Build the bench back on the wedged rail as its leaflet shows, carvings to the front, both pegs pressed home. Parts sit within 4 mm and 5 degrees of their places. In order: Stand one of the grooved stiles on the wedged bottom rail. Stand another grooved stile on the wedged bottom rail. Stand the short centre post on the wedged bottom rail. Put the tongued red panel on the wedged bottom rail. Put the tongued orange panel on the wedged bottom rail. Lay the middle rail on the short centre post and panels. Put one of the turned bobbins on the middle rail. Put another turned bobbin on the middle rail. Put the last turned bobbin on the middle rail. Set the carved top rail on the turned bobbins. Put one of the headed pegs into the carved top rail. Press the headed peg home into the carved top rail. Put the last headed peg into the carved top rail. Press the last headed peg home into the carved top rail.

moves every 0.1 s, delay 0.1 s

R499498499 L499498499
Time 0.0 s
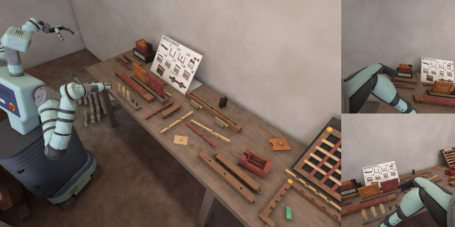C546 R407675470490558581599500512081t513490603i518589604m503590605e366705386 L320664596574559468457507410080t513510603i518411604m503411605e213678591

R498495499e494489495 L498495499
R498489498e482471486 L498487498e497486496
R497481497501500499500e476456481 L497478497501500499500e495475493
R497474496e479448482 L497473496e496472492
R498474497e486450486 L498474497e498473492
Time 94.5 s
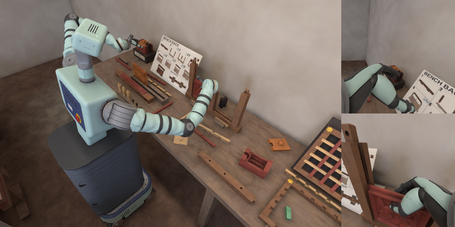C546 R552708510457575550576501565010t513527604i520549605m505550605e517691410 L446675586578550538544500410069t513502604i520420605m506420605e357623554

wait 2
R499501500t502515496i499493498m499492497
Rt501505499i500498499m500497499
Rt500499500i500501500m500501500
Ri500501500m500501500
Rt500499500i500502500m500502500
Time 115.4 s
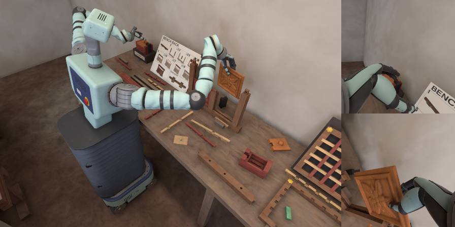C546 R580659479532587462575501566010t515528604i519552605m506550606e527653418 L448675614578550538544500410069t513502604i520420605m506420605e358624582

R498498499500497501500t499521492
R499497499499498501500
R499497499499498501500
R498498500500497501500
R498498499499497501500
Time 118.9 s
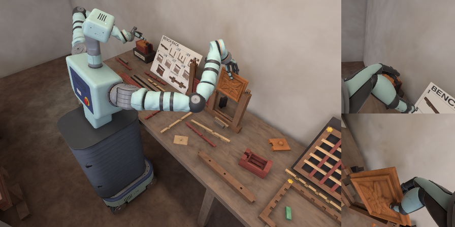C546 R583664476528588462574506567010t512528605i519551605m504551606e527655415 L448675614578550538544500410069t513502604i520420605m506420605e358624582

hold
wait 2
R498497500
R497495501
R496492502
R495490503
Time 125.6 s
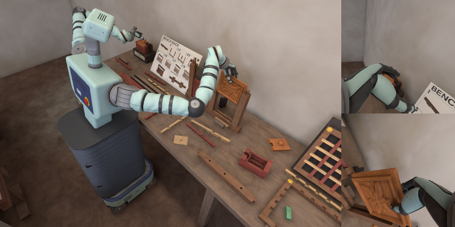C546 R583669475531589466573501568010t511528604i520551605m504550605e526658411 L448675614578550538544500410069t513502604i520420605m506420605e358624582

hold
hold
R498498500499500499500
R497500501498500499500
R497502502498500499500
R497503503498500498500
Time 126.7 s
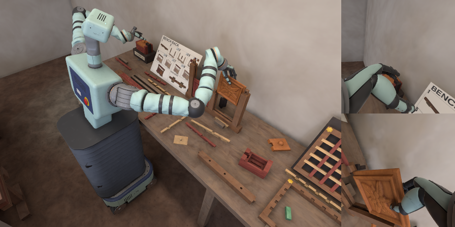C546 R582672475533586462573502568010t511528605i519551605m504550605e526659412 L448675614578550538544500410069t513502604i520420605m506420605e359624582

Rt506522491i499489496
hold
hold
R498501501
hold
hold
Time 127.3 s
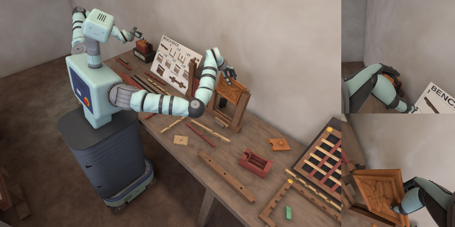C546 R582673475533586462573502568010t511528605i520551604m504550605e526659412 L448675614578550538544500410069t513502604i520420605m506420605e359624582

R498500501
hold
R498498501
R498495501500500500500t507522491m501490495
R498494500
R498492499
R498492499500500499500
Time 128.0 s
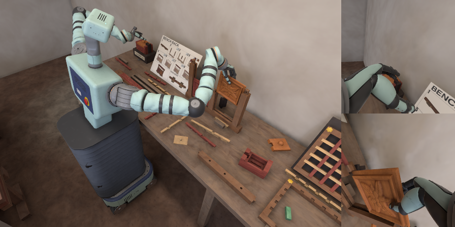C546 R582671476533586462573502568010t514528605i520551605m507550605e526659412 L448675614578550538544500410069t513502604i520420605m506420605e359624582

R498492499
hold
R499496499
R499497499
Rt502522491m498491496
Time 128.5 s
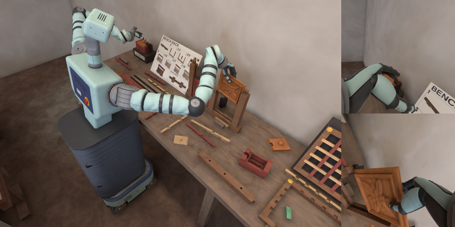C546 R582669476534586462573501568010t515528605i520551605m507550605e526658412 L448675614578550538544500410069t513502604i520420605m506420605e358624582

hold
R498497499
hold
hold
hold
R499499500498499500500
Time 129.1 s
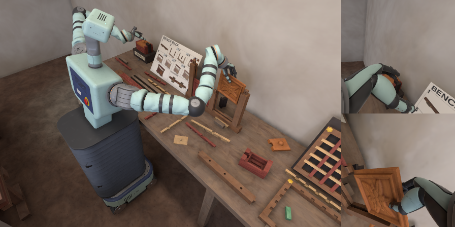C546 R582669475534586462573501568010t515528605i520551605m506550605e526658412 L448675614578550538544500410069t513502604i520420605m506420605e358624582

R499500500497497500500
R499502500496496500500
R499504500496496500500
R499506500
R499505499499499500500
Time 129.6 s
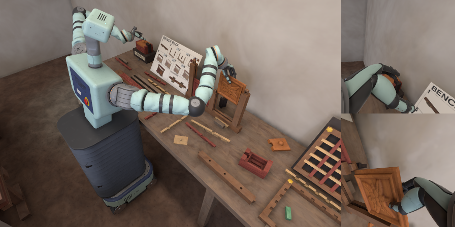C546 R583671476536584459569506572010t514528605i520551605m506550605e527658412 L448675614578550538544500410069t513502604i520420605m506420605e358624582

R499504500
R499504501
hold
R498502502
hold
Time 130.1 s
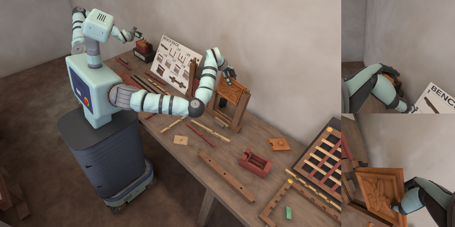C546 R583672475536583458569506572010t513528605i520551605m506550605e526659412 L448675614578550538544500410069t513502604i520420605m506420605e359624582

hold
hold
R498499501
R498497501
R498495501
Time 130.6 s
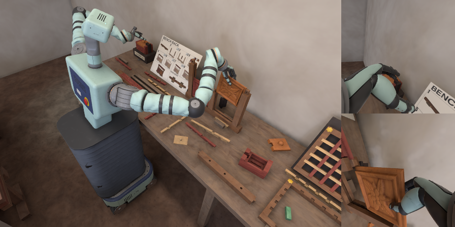C546 R583673475536583458569506572010t513528605i520551605m506550605e526659412 L448675614578550538544500410069t513502604i520420605m506420605e359624582

R498493500
R499492499
R499492498
R499492498500501499500t502522491
R498493499
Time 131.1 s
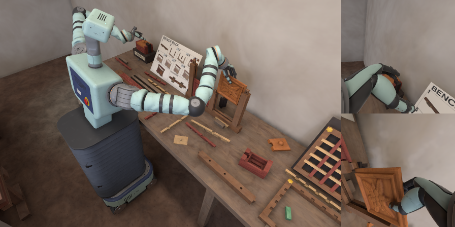C546 R583670475536584458569506572010t514528605i520551605m506550605e527658413 L448675614578550538544500410069t513502604i520420605m506420605e358624582

R498495499
hold
hold
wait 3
R498498500
R498499501499499500500
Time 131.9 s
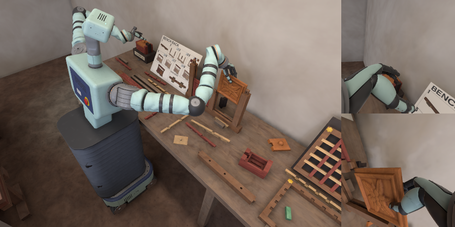C546 R583669475536583458569506572010t514528605i520551605m506550605e527657413 L448675614578550538544500410069t513502604i520420605m506420605e358624582

R497501501498499500500
R497502501498499499500
R497504501498499499500
R497504500
R498504500
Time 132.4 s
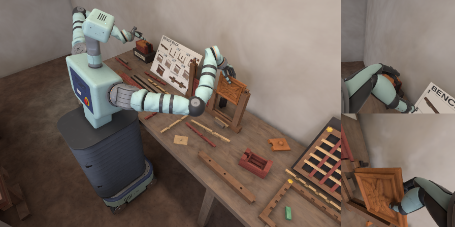C546 R582671476538582456568508573010t514528605i520551605m506550605e527658413 L448675614578550538544500410069t513502604i520420605m506420605e358624582

R499504499
R499502499
R498500500
hold
hold
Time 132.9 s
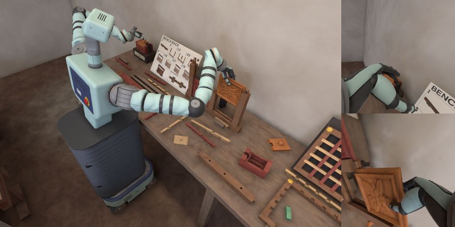C546 R582674476538582456568508573010t514528605i520551605m506550605e527659412 L448675614578550538544500410069t513502604i520420605m506420605e358624582

hold
R499501499t501522491
R499507499
R498515500
R498522500
R499526500
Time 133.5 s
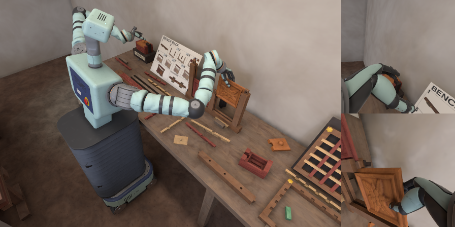C546 R582678476538582456568508573010t513528605i520551605m506550605e526661412 L448675614578550538544500410069t513502604i520420605m506420605e358624582

R499528500
R499528500
R499528500
R498528500500499500500
R498526500
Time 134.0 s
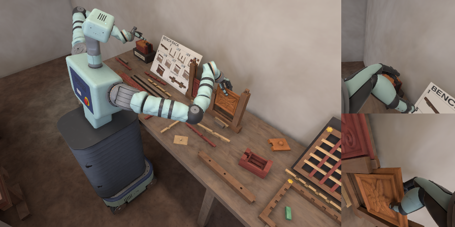C546 R582695476537582456568508573010t513528605i520551605m506550605e525669410 L448675614578550538544500410069t513502604i520420605m506420605e358624582

R499522500
R499517500
R499511500
R498507499
R498504500
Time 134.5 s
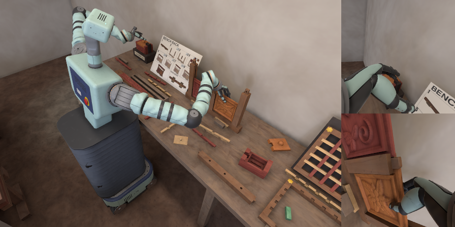C546 R583707476538582456568508573010t513528604i520551605m506550605e524674409 L448675614578550538544500410069t513502604i520420605m506420605e358624582

R499501500
hold
hold
R499500500
hold
hold
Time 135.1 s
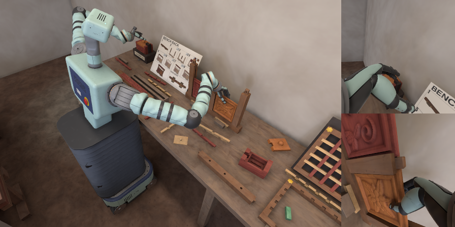C546 R582708476538582456568508573010t513528604i520551605m506550605e524675409 L448675614578550538544500410069t513502604i520420605m506420605e359624582

R499501499t501511496i499494498m500496498
Rt501500500i500499500m500499500
Rt500499500i500501500m500501500
Rt500499500i500502500m500502500
Rt500499500i500503500m500503500
Rt500498500i500503500m500503500
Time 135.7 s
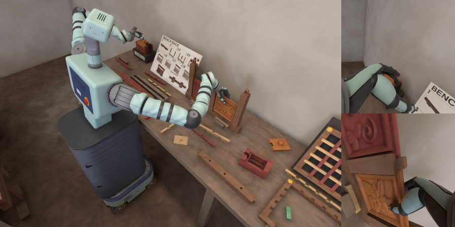C546 R582709476538582456568508573014t513525605i520553605m506551605e524675409 L448675614578550538544500410069t513502604i520420605m506420605e359624582

Rt500494499i500506500m500507500
Ri500504501
R499498500t500497500i500502500
hold
R499496500
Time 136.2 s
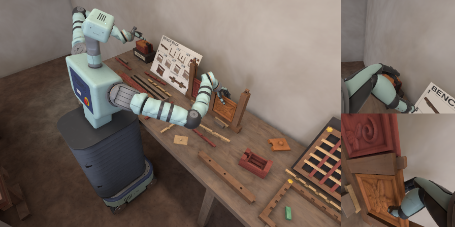C546 R582709476538582456568508573026t512520604i520558605m506558605e524675409 L448675614578550538544500410069t513502604i520420605m506420605e359624582

R498493500
R497488501i500501500
R496482503
R496477504
R495475504
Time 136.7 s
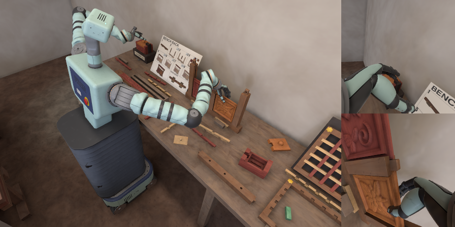C546 R582704477538582456568508573027t512520605i520559605m506559605e524673410 L448675614578550538544500410069t513502604i520420605m506420605e359624582

R495476502t500495500i500505500m500505500
R495477499t500489500i500511500m500511500
R493484490t500486500i500514500m500514500
R490493476500501499500
R488502463500501498500
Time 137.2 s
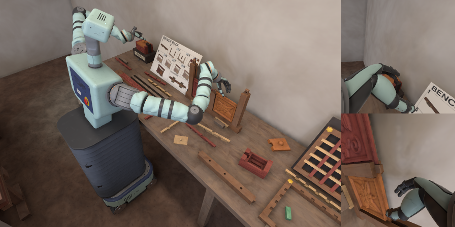C546 R579693477538582456568508573045t512511605i520569605m506569605e525668409 L448675614578550538544500410069t513502604i520420605m506420605e359624582

R487508454500502498500
R486511450499502498500
R486511449499502498500
R486511449499502499500
R486511449499502499500
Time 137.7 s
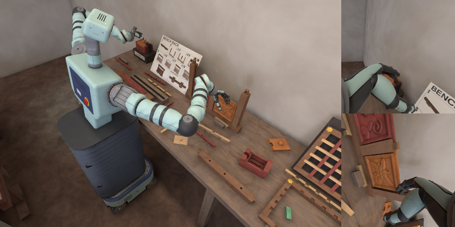C546 R573697452541580455570504571056t512505605i520574605m506574605e515658385 L448675614578550538544500410069t513502604i520420605m506420605e359624582

R486511449499502498500
R485511451499502498500
R485511452499502499500
R485511450500502499500
R485511449500502499500
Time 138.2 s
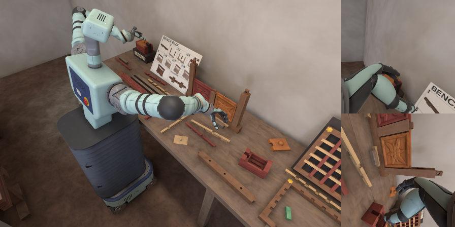C546 R566705424543577453572503569056t512505605i520574605m506574605e500623379 L448675614578550538544500410069t513502604i520420605m506420605e359624582

R486511449499502499500
R486511449499502498500
R486511449499502498500
R488513455
R491518465499501499500
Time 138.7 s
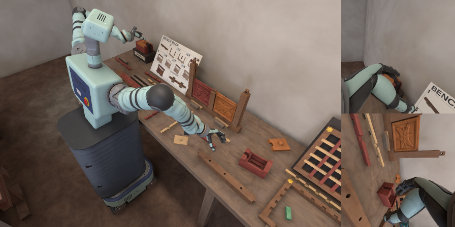C546 R559712396544576451574500567056t512505605i520574605m506574605e491614379 L448675614578550538544500410069t513502604i520420605m506420605e359624582

R497526479
R504533493499501499500
R509534498
R511531496
R509524494
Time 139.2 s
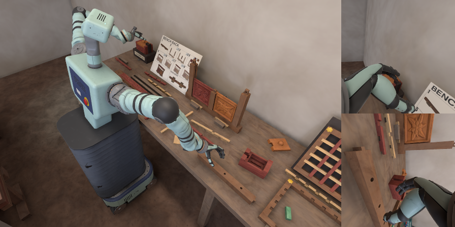C546 R559727386544575450575500566056t512505605i520574605m506574605e497627374 L448675614578550538544500410069t513502604i520420605m506420605e359624582

R506514494
R503506495
hold
hold
R500498500
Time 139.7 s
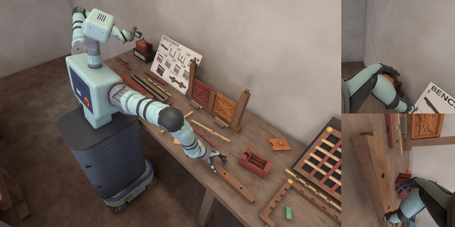C546 R563736383544574450575500566056t512505605i520574605m506574605e501635373 L448675614578550538544500410069t513502604i520420605m506420605e359624582

hold
hold
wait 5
R501502498
R503506495t500502500i500496500m500497500
R506511491t500503500i500497500m500498500
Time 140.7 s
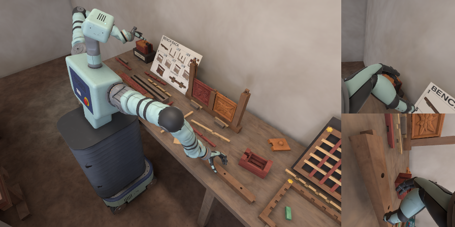C546 R564736383544574450575500566056t512505605i520574605m506574605e501636373 L448675614578550538544500410069t513502604i520420605m506420605e359624582

R509515488t501510499i499494500m499495499
R508514488t501500500i500499500m500499500
R506511491t500508499i500496500m500495499
R504507494t500498500i500501500m500500501
R501503497m500501500
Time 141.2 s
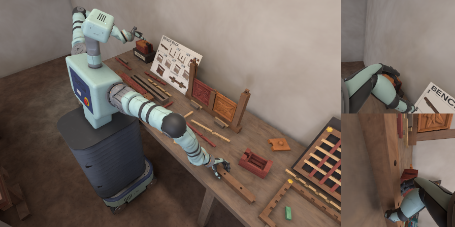C546 R568744378544574450575500566046t513510604i520569605m506569605e503643372 L449675614578550538544500410069t513502604i520420605m506420605e359624582

hold
R499498499m500501500
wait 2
Rt500503500i500497500m500497500
Rt500505500i500495500m500495500
Rt500505500i500495500m500495500
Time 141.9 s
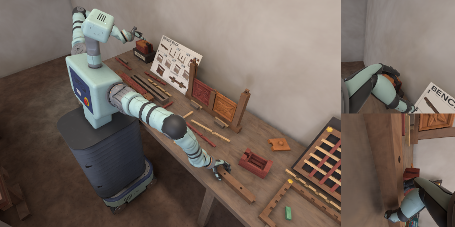C546 R569745377544574450575500566047t513510604i520569605m505570605e504645372 L448675614578550538544500410069t513502604i520420605m506420605e359624582

Rt500505500i500495500m500495500
Rt500504500i500495500m500495500
Rt500504500i500496500m500495500
Rt500504500i500501500m500498500
Rt500502500i500499500
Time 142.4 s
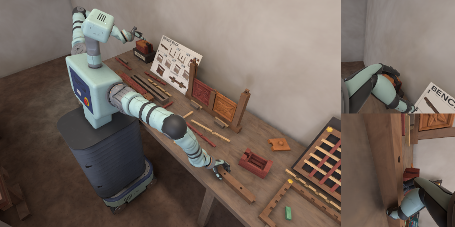C546 R569745377544574450575500566034t513516604i520562605m505562606e504645372 L449675614578550538544500410069t513502604i520420605m506420605e359624582

Rt500511498i500494499m500494498
Rt501519495i499489498m499490497
Rt502522494i499488498m499488496
R499498500i499487497m499487496
R499497500t502522494
R499494500m500488496
R499490500
R499483500
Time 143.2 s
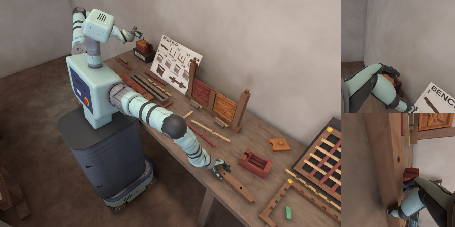C546 R569744377544575450575500566031t514518604i520561605m505561605e504644372 L449675614578550538544500410069t513502604i520420605m506420605e359624582

R498477500
R498472501
R498472501
R499478500
R500485500
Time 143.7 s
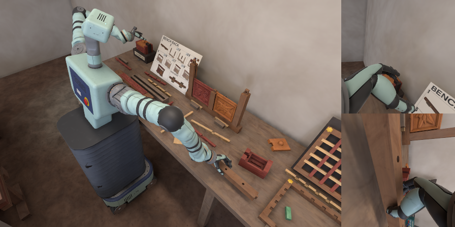C546 R569732377544574450575500566031t514518605i520561605m505561605e501634373 L448675614578550538544500410069t513502604i520420605m506420605e359624582

R499491500
hold
hold
R498494506
R498489513
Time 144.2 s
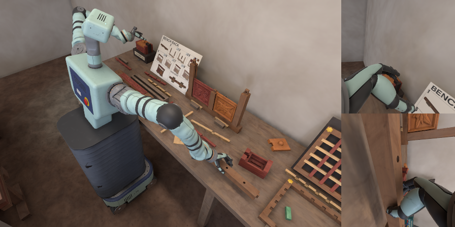C546 R569730377544574450575500566031t514518605i520561605m505561605e499631373 L449675614578550538544500410069t513502604i520420605m506420605e359624582

R499482524
R499475534
R499472540
R499471542
R498471543
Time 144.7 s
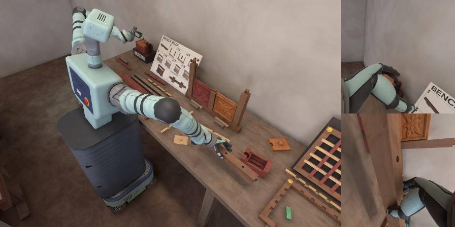C546 R569719394544574449575500566031t514518605i520561605m505561605e498626375 L449675614578550538544500410069t513502604i520420605m506420605e359624582

R499470543
R499470542
R499471542501499500500t500523493m500490497
R499471543
R499470543
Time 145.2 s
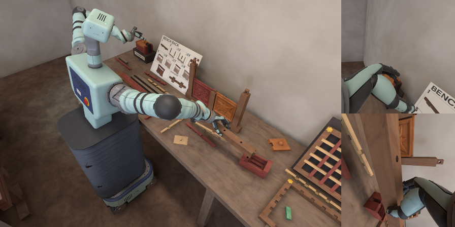C546 R568704418544575450575500566031t514518604i520561605m506561605e498624377 L449675614578550538544500410069t513502604i520420605m506420605e359624582

R499471542
R499471542
R499471542500500501500
R499471542e529545514
R499471542
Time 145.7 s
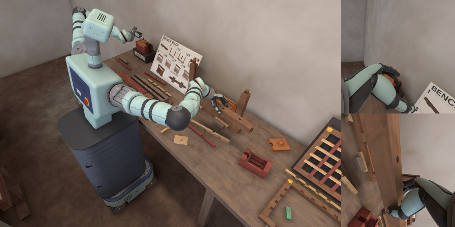C546 R568689442543575450575501566031t513518604i521561605m506561605e507639378 L448675614578550538544500410069t513502604i520420605m506420605e359624582

R499470543
R498470543
R498470543
R499471542
R499471542
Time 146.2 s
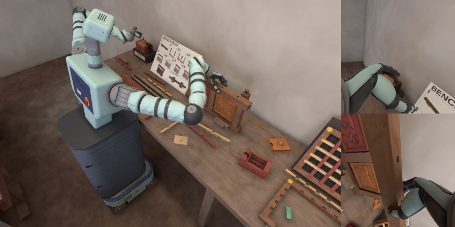C546 R568674466543575450575501566031t513518604i521561605m506561605e522655398 L449675614578550538544500410069t513502604i520420605m506420605e359624582

R498470542501499500500
R498471541
R498475538
R498480533
R499490522
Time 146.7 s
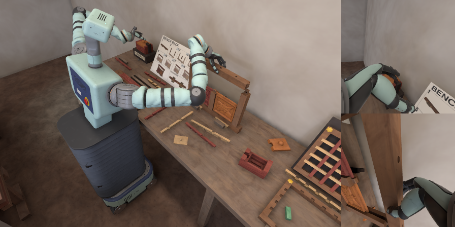C546 R567660489542576451575502567031t513518604i521561605m506561605e528653424 L448675614578550538544500410069t513502604i520420605m506420605e359624582

R499500511
R499505503
R499504499
R499501498t502523493m499489496
hold
